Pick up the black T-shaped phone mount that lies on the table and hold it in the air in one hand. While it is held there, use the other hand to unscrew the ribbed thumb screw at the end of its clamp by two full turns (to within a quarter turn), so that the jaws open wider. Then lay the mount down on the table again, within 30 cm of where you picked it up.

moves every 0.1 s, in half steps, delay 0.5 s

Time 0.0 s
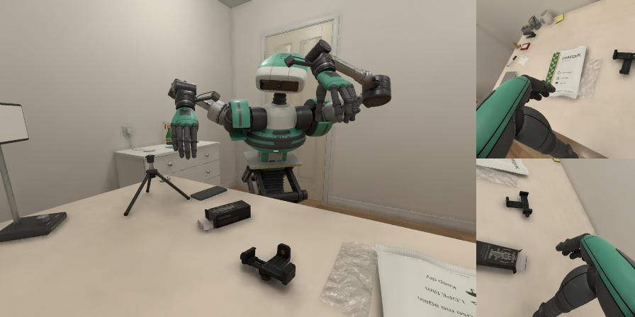C512 R462524414500600499516499401096t515488623i521606624m504606625r487607622l472604602e430469518 L563502404500600499483500599096t515512623i521394624m504394625r487393622l472396602e632480464

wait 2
Ri501500500r500489501l500498501
Ri502500500m501500500r500458494l502476507
Ri502500500m502500500r502437467l506446496
Rm502500500r503449447l507439468
Rr502476456l505461455
Rr501496479l501489465
Rl500501483
Rr500500498
Rr500501496l501500497
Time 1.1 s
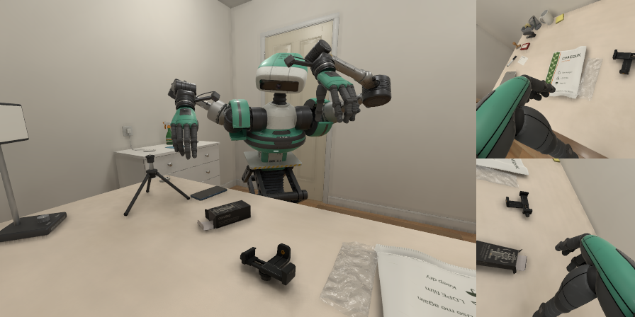C512 R462524414500600499516499401096t515488623i523605624m506606625r489543591l477550598e430469518 L563502404500600500483500599096t515512623i521394624m504394625r487393622l472396602e632480464

Li501500500r500511501l500502501
Rr500500498 Li502500500m501500500r500542494l502524507
Rr500500499 Li502500500m502500500r502564467l506554496
Lr503551448l507561468
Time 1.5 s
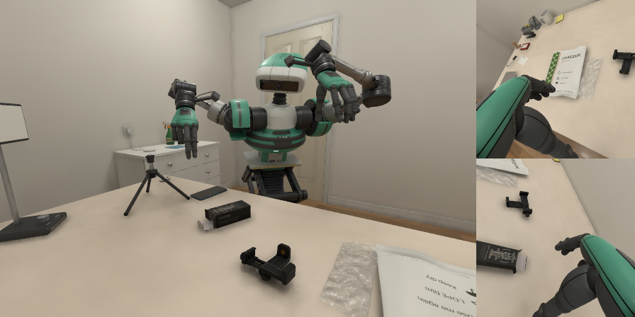C512 R462524414500600499516499401096t515488623i523606624m506606625r490539570l478539561e430469518 L563502404500600500483500599096t515512623i521394624m504394625r487393622l472396602e632480464

Ll504538454
Ll502511463
Ll500500484
Lr500500495l501500494
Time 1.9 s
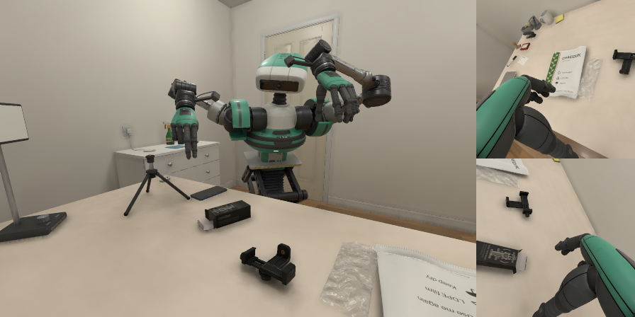C512 R462524414500600499516499401096t515488623i523606624m506606625r490540567l479539560e430469518 L563502404500600500483500599096t515512623i522395624m505394625r487422620l473410608e632480464

R502500499 Ll500500498
R508500498499502494500 Lr500499497
R521500497502504486500
R538502496502506477500e497502488
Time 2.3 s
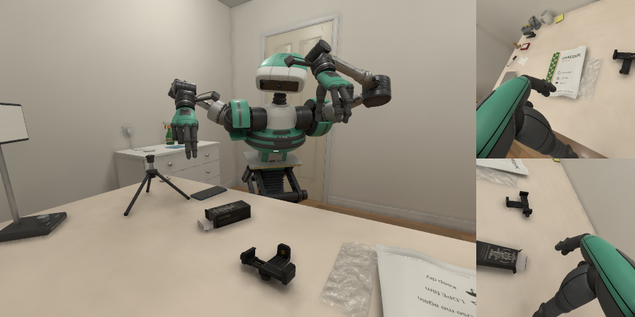C512 R462524414500600499516499401096t515488623i523606624m506606625r490540566l479539560e430469518 L563502404500600500483500599096t515512623i523394624m506394625r490460571l479461563e632480464

R549502492504510467500e498500486
R561500489506514455500e496506482
R571496487509516447500e492512477
R579488485513520439500e491514476
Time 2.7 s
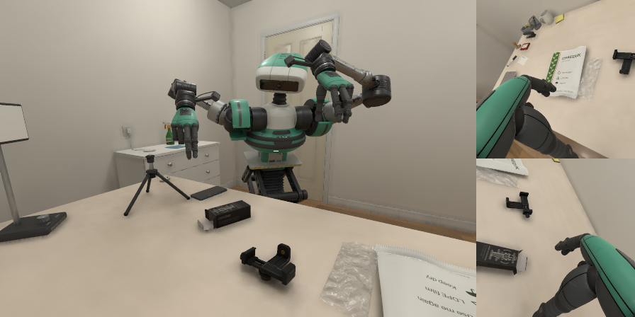C512 R464524413505600500515499401096t515488623i523606624m506606625r490540566l479539560e430470517 L563502404500600500483500599096t515512623i523394624m506394625r490460567l479461560e632480464

R582480482518526430500e492514473
R582476477524532423500e490518469
R578466473527536417500e489522467
R568462466536540411500e489526467
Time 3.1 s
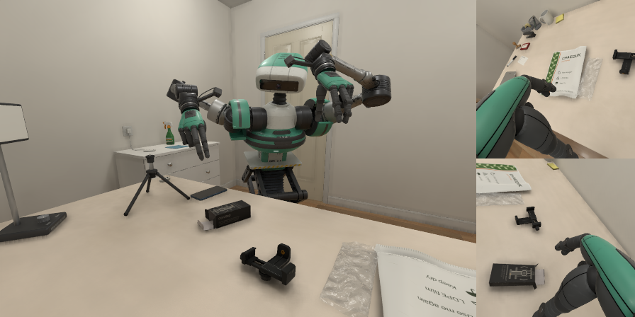C512 R476524412530595502507500400096t515488623i523606624m506606625r490540566l479539560e429471513 L563502404500600500483500599096t515512623i523394624m506394625r490460567l479461560e632480464

R554460459544544405500e490530465
R536464450551548401500e490534465
R515470442559552400500e491538467
R496486435566556396500e491542467
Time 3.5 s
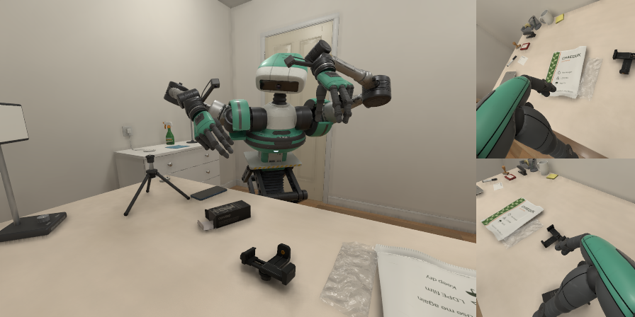C512 R498517406581559502488519403096t515488623i523606624m506606625r490540566l479539560e427475506 L563502404500600499483500599096t515512623i523394624m506394625r490460567l479461560e632480464

R479500431573562391500
R464520433580568383500
R455548446589574379500
R454582468596576380500
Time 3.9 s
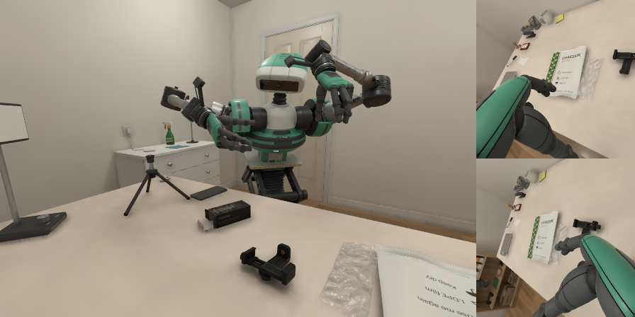C512 R507507395597493478487564424096t515488623i523606624m506606625r490540566l479539560e425482499 L563502404500600499483500599096t515512623i523394624m506394625r490460567l479461560e632480464

R462608494599576385500
R472600511591574392500
R479562516576570398500
R482524517563566402500e504550489
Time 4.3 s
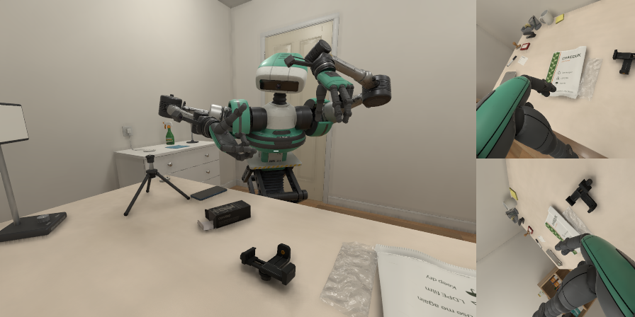C512 R499508380555456429525590464096t515488623i523606624m506606625r490540566l479539560e423493492 L563502404500600500483500599096t515512623i523394624m506394625r490460567l479461560e632480464

R483508521555564406500e507558492 L501498502
R486508526555562410500e505556497
R491504533553558416500e508552498
R496504539551554421500e508550503
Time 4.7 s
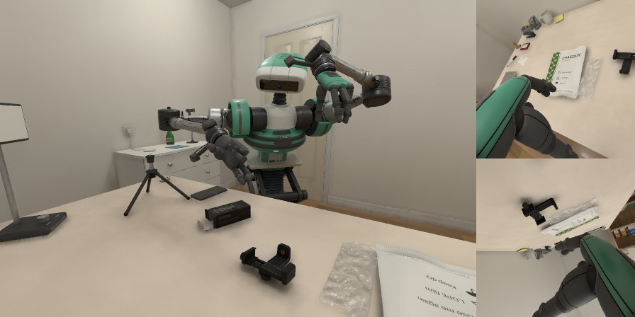C512 R489530377482505402581557488096t515488623i523606624m506606625r490540566l479539560e423506488 L563502404500600500483500599096t515512623i523394624m506394625r490460567l479461560e632480464

R499500545548550429500e509544505
R499496545547546436500
R493494541544542447500
R479494536539540460500
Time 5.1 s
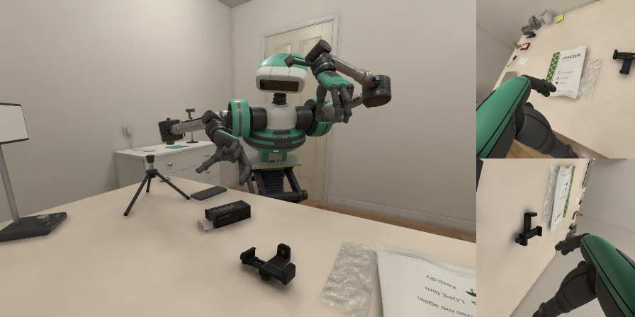C512 R485535383466563430591504459096t515488623i523606624m506606625r490540566l479539560e425518487 L563502404500600499483500599096t515512623i523394624m506394625r490460567l479461560e632480464

R463494529533538476500
R450492521525536493500
R449492513519532502500
R456494510513524505500
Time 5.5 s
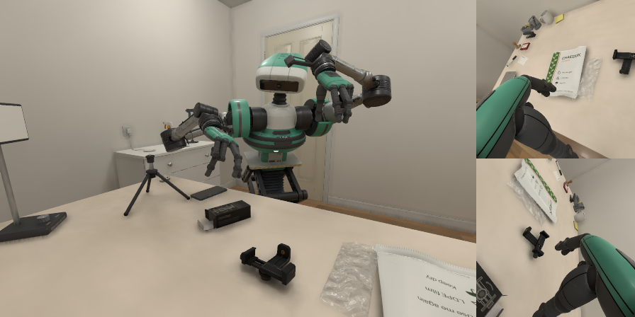C512 R485536395494596472562482423096t515488623i523606624m506606625r490540566l479539560e427527489 L563502404500600500483500599096t515512623i523394624m506394625r490460567l479461560e632480464

R468494508509518505500
R482496504504510505500
hold
R498500501
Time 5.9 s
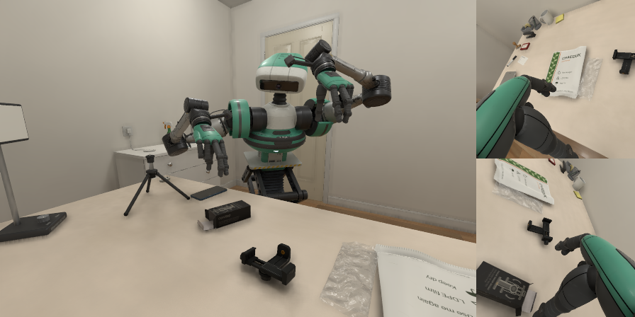C512 R476535401500600493537493407096t515488623i523606624m506606625r490540566l479539560e426528490 L563502404500600500483500599096t515512623i523394624m506394625r490460567l479461560e632480464

R500498500500500500500
hold
hold
R499488503e501494502 L499486503e495510494
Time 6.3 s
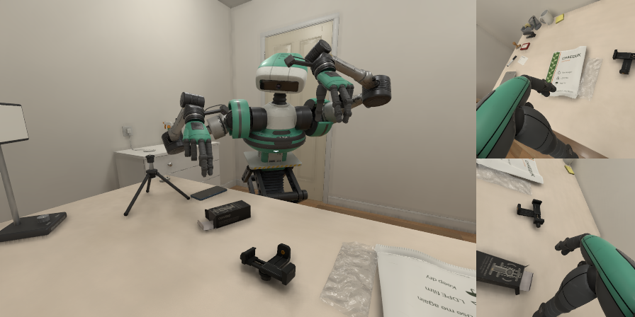C512 R471534402497600497529498404096t515488623i523606624m506606625r490540566l479539560e426526490 L563502404500600500483500599096t515512623i523394624m506394625r490460567l479461560e632480464

R499470503498500501500e504480503 L498468505498500501500e487514491
R499452503e504460503 L498452505497500499500e481506493
R502444504e502448504 L500446504e477498498
R502446504e501446502 L501448502e475494498
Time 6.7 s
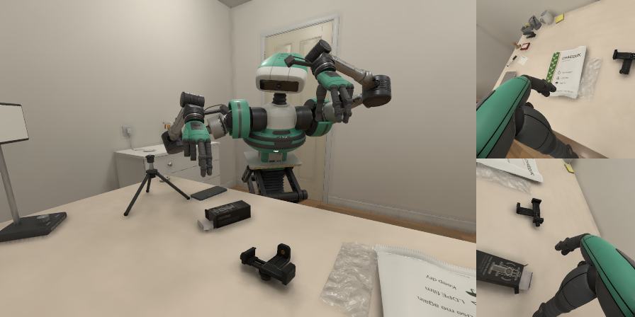C512 R471534402497600497529498404096t515488623i523606624m506606625r490540566l479539560e426526490 L563502404500600500483500599096t515512623i523394624m506394625r490460567l479461560e632480464

R502454499e500450504 L501456497e477492502
R501464497e503454505 L500464496e477494502
R501472497e503458507 L500472496e478496506
Re503476505 L501488497503500501500e479512503
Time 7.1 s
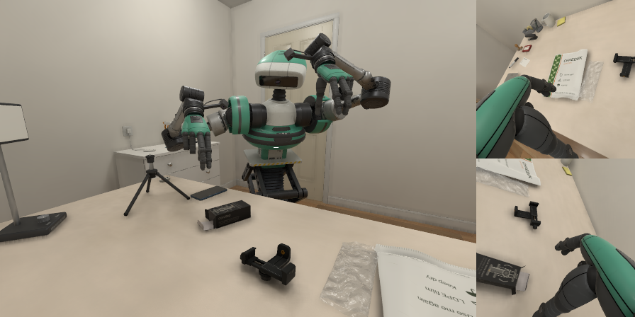C512 R471526403497600496529497404096t515488623i523606624m506606625r490540566l479539560e426518491 L562493404500600498483502599096t515512623i523394624m506394625r490460567l479461560e628481462

R500500500502500499500 L501502497e486520498
Le495516498
L499498498
hold
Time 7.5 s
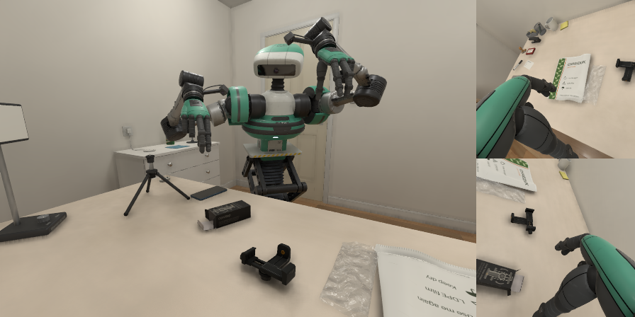C512 R471517403497600496529497404096t515488623i523606624m506606625r490540566l479539560e427508492 L563484404500600499483501599096t515512623i523394624m506394625r490460567l479461560e623479463

Ri500498501
R509500491498498501500t500506501i500491501m500494500
R525506473496492502500t500511501i500486501m500488500 L500498500
R541514450497488504500t500511501i501488500m500488500
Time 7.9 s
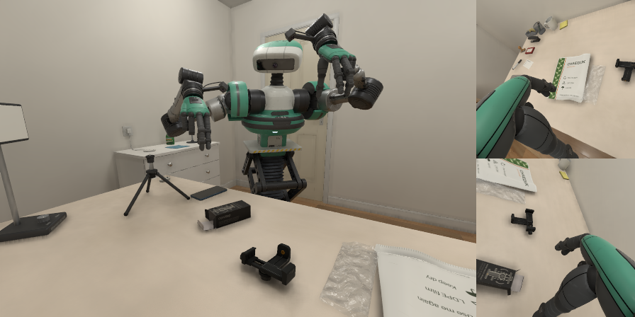C512 R471516402497600497529498404096t515488623i523606624m506606625r490540566l479539560e427507492 L563484403500600500483500599096t515512623i523394624m506394625r490460567l479461560e621482463

R559524433497482504500t500512500i501490500m500488500
R570530423495478504500t500513500i500489500m500488500
R572536422494478505500t500513500i500488500m500488500
R571540425494478505500t500512500i500495500m500489500
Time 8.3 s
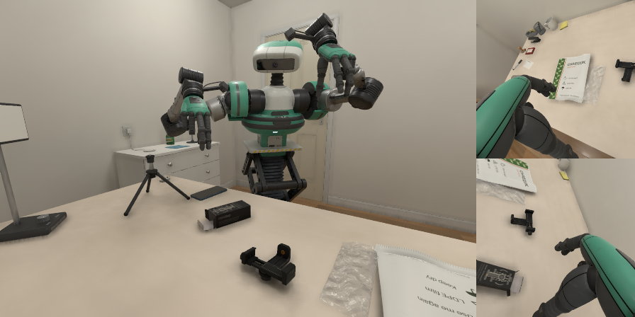C512 R473517401497600497530498405095t515491624i523599626m506603625r490540566l479539560e427506489 L563483404500600500483500599096t515512623i523394624m506394625r490460567l479461560e621482463

R567544427494476505500t500508500i500498500m500496500r500500499l500500499
R565550428494476505500t500499500i500497500m500498500r500501500
R563558431493476503500t500499500i500499500m500499500
R560564435493474503500t500509499i499494499m500493499r500500499l500500499
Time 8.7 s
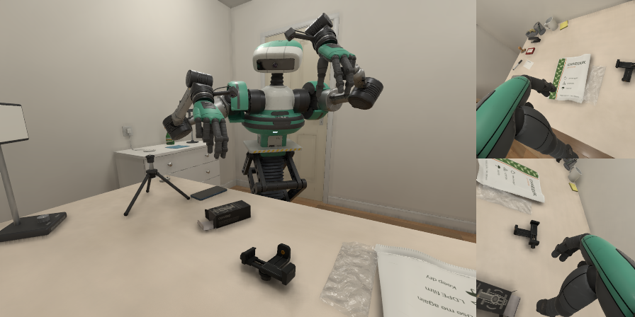C512 R487524384494600494545497411059t515509624i524582626m506585625r490540566l479539560e439512474 L563484404500600500483500599096t515512623i523394624m506394625r490460567l479461560e621482463

R556570436492474506500t500502500i500499500m500498500r500499500l500500501
R550566446494478505500t500506499i500496499m500497499r500500499l501500500
R538558458495482503500t500497500i500502500m500502500r500500501l500500501
R527544472495486503500
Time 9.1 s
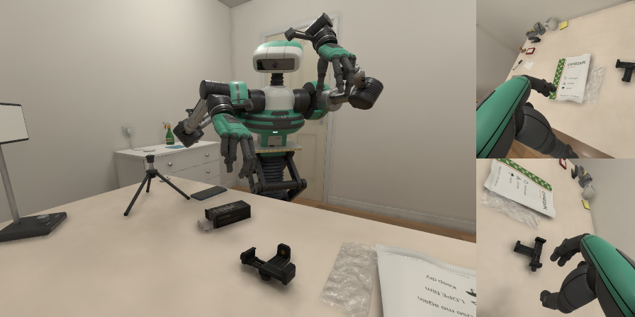C512 R499533370492599490558497419050t515514624i524579626m506580625r490540566l479539559e454516462 L563483404500600500483500599096t515512623i523394624m506394625r490460567l479461560e621482463

R517532483496490502500
R509518491
hold
R500500500498500501500
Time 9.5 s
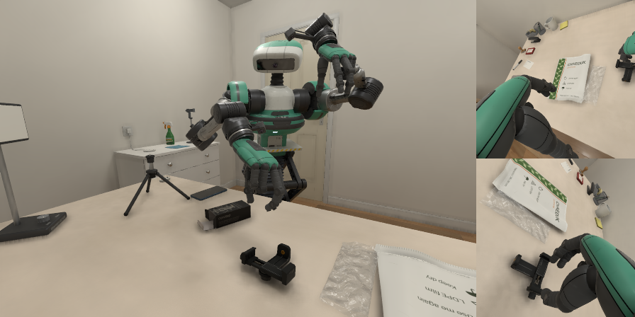C512 R510547357490598485572496430041t515519624i524575625m506576625r490540565l479539559e467517455 L563484404500600500483500599096t515512623i523394624m506394625r490460567l479461560e621482463

hold
hold
R504512500
R513534500
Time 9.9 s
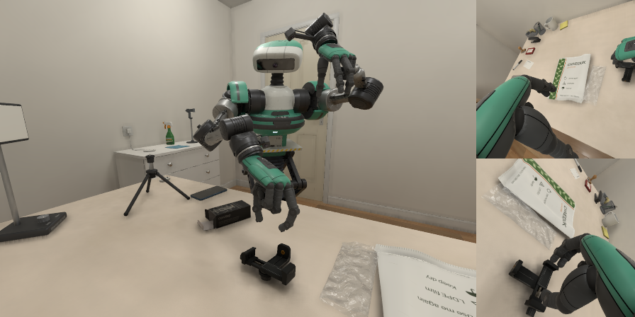C512 R513553353490598482576496435046t515517624i523577625m506577625r490540566l478539560e471517454 L563483404500600500483500599096t515512623i523394624m506394625r490460567l479461560e621482463

R516554497
R510568493
R500566491500502500500
R496556491
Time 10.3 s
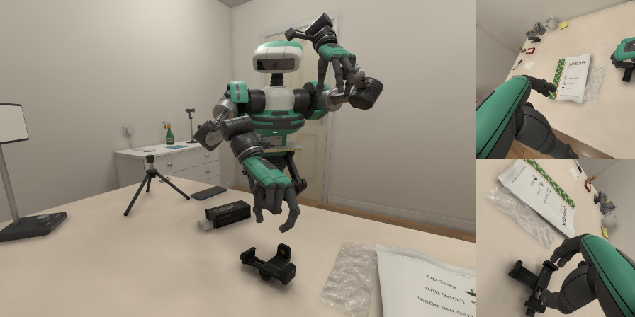C512 R513553353490598482576496435046t515517624i523577625m506577625r490540566l478539560e471517454 L563483404500600500483500599096t515512623i523394624m506394625r490460567l479461560e621482463

R497540493
R498528496
R498518496
R499512498
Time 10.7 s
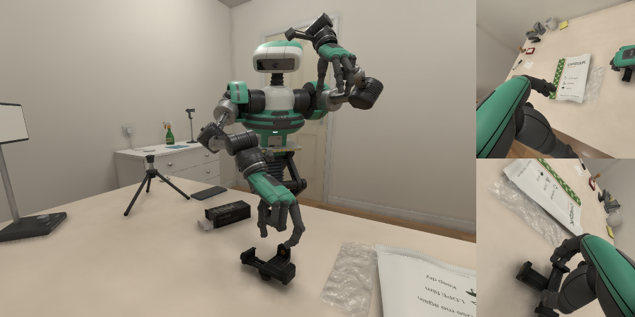C512 R516565352490598482576496435046t515517624i523578625m506577625r490540566l478539560e476520454 L563484404500600500483500599096t515512623i523394624m506394625r490460567l479461560e621482463

hold
R498500501
R498500501
hold
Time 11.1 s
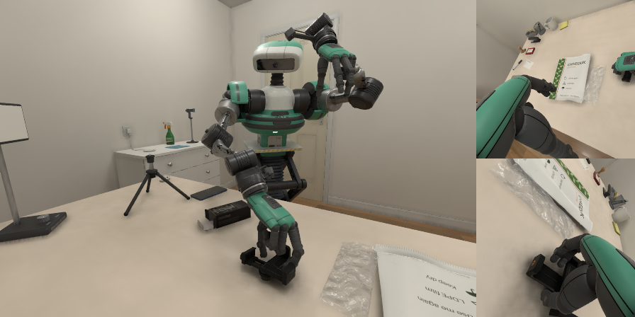C512 R515574351490598482575496434046t515517624i523578625m506577625r490540566l478539560e479521453 L563483404500600500483500599096t515512623i523394624m506394625r490460567l479461560e621482463

Li501502501
Rt500506500i500495500m500495500 Lt500494501i501509501m500506500
Rt500512500i500489500m500489500 Lt500489501i500514501m500512500
Ri500489500m500489500 Lt500489501i500512500m500512500
Rt500510500i500489500m500489500 Lt500488500i500510500m500512500
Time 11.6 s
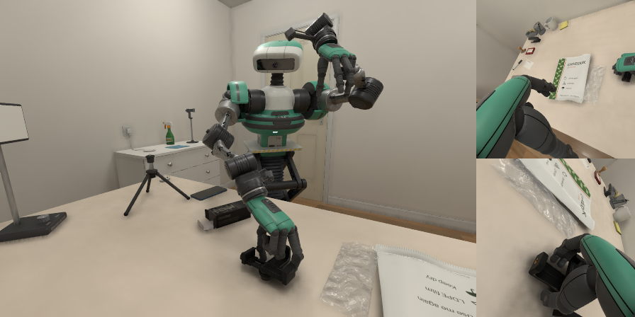C512 R515575350490598482575496434046t515517624i523578625m506577625r490540566l478539560e479521453 L563483404500600500483500599096t515512623i523394624m506394625r490460567l479461560e621482463

Rt500501500i500495500m500498500 Lt500487500i500511500m500512500
Rt501510497i500497499m500496498r500500498l501500499 Lt500487500i500512500m500512500
Rt503522493i499493497m500492496r500500497l501500497 Lt500487500i500511500m500512500
Rt503529490i498489496m500488495 Lt500489500i500512500m500512500
Ri498487496m499488495r500500497l501500497 Lt500490500i500507500m500512500
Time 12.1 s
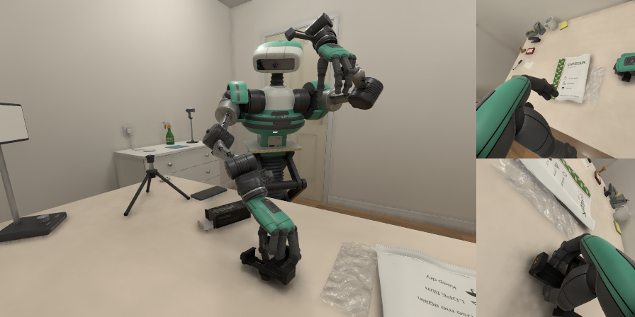C512 R515575350490598482575496434027t515526625i523567626m506567626r490540566l478539560e479521453 L563483404500600500483500599076t515500624i524410625m506407625r490460567l479461560e621482463

Rt503527490i498485496m499485494r500500497l501500497 Lt500491500i500506500m500505500
Rr500500497 Lt500498500i500504500m500505500
Rr500500497l500500498 Lt500497500
Rr500500497l500500498 Li500502499r500500499
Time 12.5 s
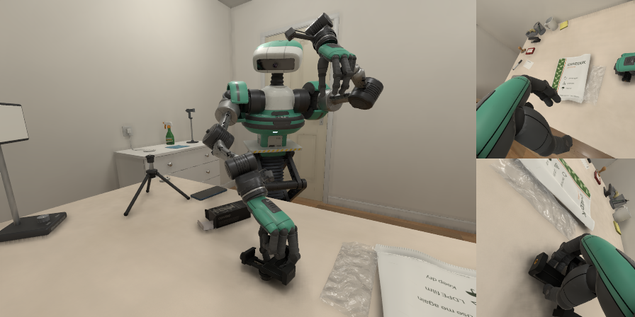C512 R515575350490598482575496434025t515527624i524567625m506567625r490540564l479539558e479521453 L563483404500600500483500599048t515485624i524423626m506421625r490460567l479461560e621482463

Lt501491499i499505499m500504499r500500497l500500498
R500488500t502527490r500501498l500501498 L502502499493502503500t500499500i500501500m500501500r500500499l501500500
R500466500499502498500 L505506496485504509500i500499500r500500501e538508511
R503438501498506496500 L508512489474508519500t499503500l500500501
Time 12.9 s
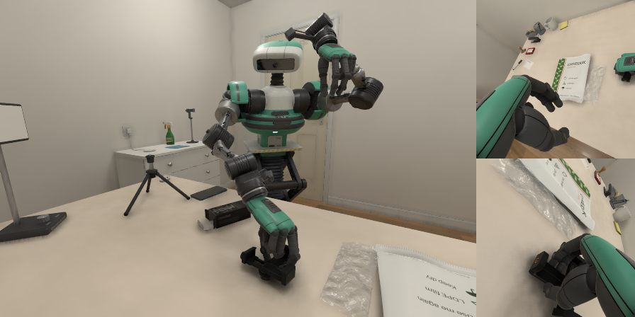C512 R515575350490598482575496434024t515528624i523567625m506567625r490540560l479539554e479521453 L563483404500600500483500599031t515477624i524432626m506431625r490460567l479461560e621482463

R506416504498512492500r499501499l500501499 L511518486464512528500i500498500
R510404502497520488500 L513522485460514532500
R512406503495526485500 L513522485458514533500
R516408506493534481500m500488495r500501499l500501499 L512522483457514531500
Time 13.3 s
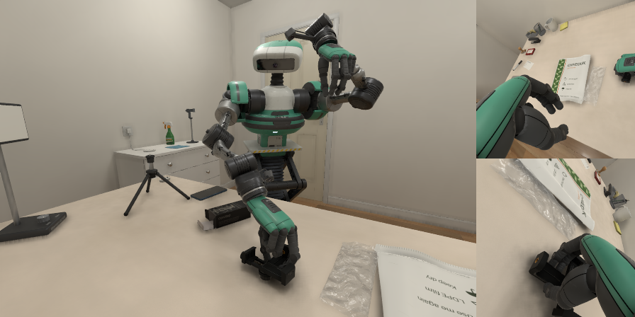C512 R515572350490598482575495434024t515528624i523567625m506567625r491540558l479540552e477521454 L563484403497600494484505599025t515474624i523434625m506433625r490460565l479461559e625483464

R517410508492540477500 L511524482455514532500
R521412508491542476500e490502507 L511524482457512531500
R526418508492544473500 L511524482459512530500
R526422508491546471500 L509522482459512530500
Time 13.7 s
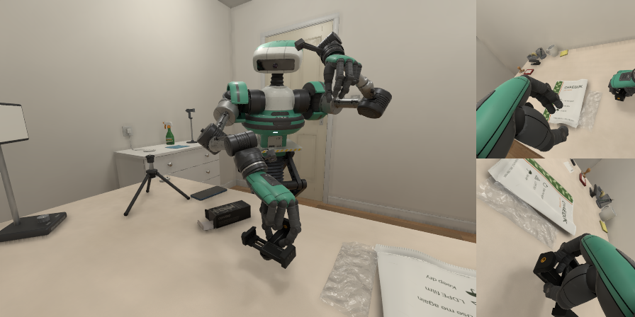C512 R516555351495598481566489426023t515528624i523567625m506565624r490541557l478541551e472520455 L564488399477593471490527596028t515475624i523432625m506432625r490460566l479461560e639498472

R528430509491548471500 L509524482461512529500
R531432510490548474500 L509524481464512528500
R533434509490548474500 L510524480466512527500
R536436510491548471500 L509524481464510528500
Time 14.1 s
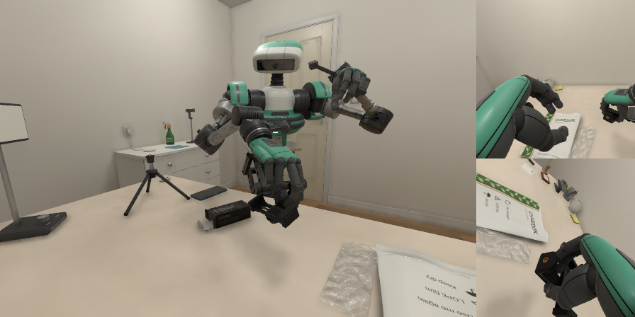C512 R521536352505597474539475412023t515528624i523567625m507565625r490542556l478542551e470521456 L566492394454572448489554584028t515475624i523432625m506432625r490460566l478461560e648513485

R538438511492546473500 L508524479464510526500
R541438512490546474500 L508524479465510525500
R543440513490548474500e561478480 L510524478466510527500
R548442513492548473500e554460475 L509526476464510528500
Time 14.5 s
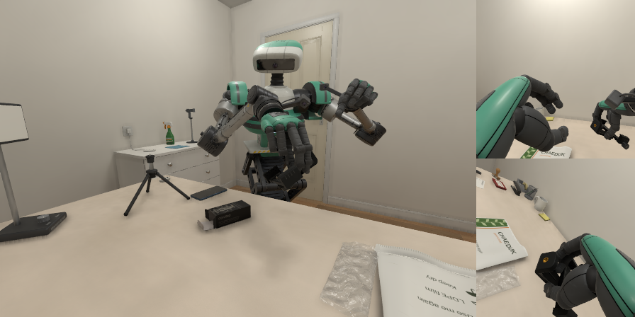C512 R527521354514592464500464407023t515528624i523567625m507565625r490542556l478542551e477524455 L567496390436544437484572567028t515475624i523432625m506432625r490460566l478461560e646528495

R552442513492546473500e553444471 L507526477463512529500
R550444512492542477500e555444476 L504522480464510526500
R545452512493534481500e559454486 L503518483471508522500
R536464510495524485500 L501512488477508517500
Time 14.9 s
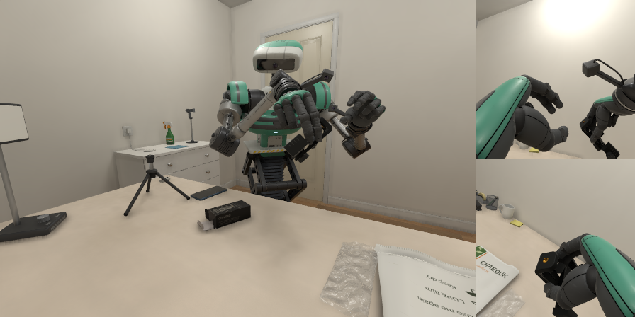C512 R537506356518585450455462419023t515528624i523567625m507565625r490542556l478542551e490522452 L569500385424510436473584546028t515475624i523432625m506432625r490460566l478461560e630542500

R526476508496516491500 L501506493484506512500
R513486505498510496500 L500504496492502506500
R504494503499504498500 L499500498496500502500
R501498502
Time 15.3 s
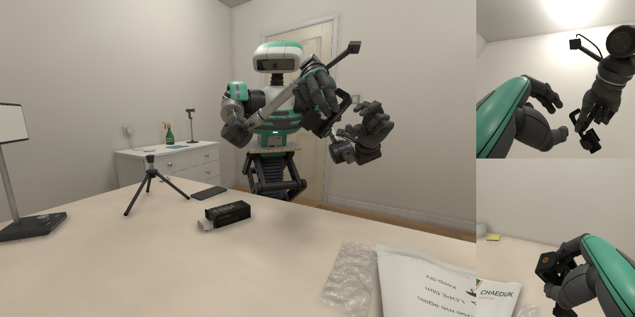C512 R546495357516579441429467438023t515528624i523567625m507565625r490542556l478542551e502511447 L570504381420483442461587528028t515475624i523432625m506432625r490460566l478461560e615545494

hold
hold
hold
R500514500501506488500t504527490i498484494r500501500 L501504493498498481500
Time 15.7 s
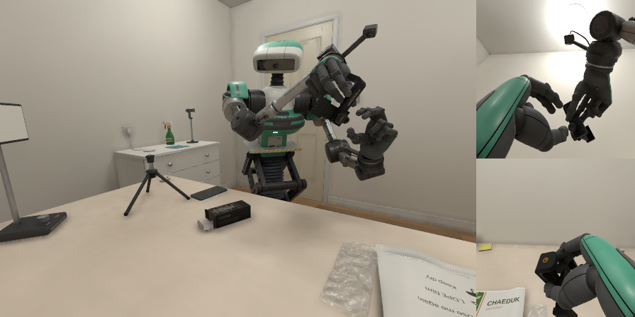C512 R551490359514577437421471447023t514528624i523567625m507565625r490542556l478542551e507507447 L570505380420471447455587521028t515475624i523432625m506432625r490460566l478461560e611542490

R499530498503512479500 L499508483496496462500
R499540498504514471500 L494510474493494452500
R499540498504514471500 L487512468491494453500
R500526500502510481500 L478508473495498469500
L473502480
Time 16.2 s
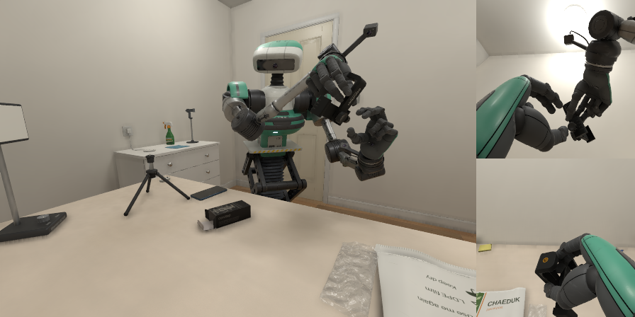C512 R551491359516576437419474448023t515528624i523567625m507565625r490542556l478542551e508508447 L570505379419475447459589520028t515475624i523432625m506432625r490460566l478461560e613541489

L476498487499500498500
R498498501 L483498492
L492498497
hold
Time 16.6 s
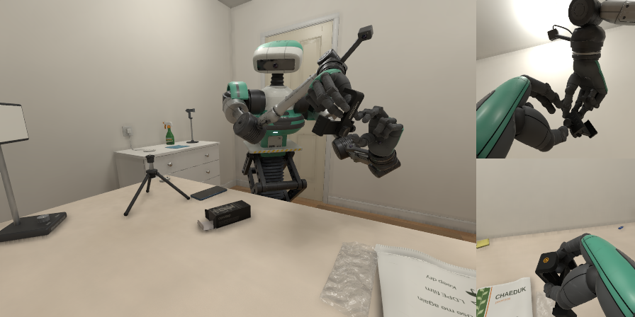C512 R551499358523575438411490455023t515528624i523567625m507565625r490543556l478542550e510512449 L568508374417496444486598514028t515475624i523432625m506432625r490460566l478461560e618534482

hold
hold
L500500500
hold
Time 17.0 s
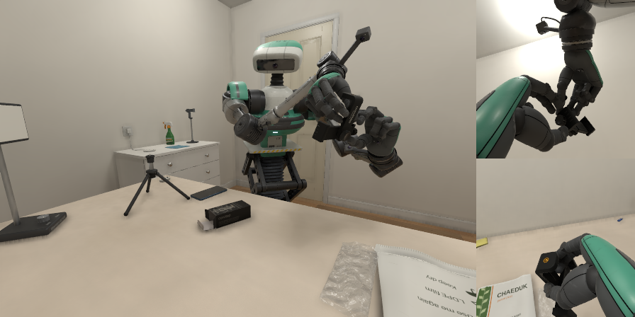C512 R551499358524574437411491456023t515528624i523567625m507565625r490543556l478542550e510512449 L563508371417497445488598514028t515475624i523432625m506432625r490460566l478461560e615532480

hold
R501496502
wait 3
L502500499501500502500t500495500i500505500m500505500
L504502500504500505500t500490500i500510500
